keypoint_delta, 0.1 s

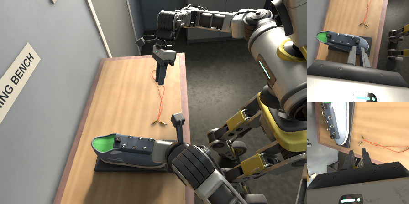R -45 528 517, -23 87 -44, -34 36 87, 24. L -33 527 245, -28 78 56, 93 37 -5, 12. Base. Camera 740, -10 78 61, 99 13 0

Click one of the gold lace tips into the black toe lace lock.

R477530468523519524543516530 L484514493505493511505493511 B500500500
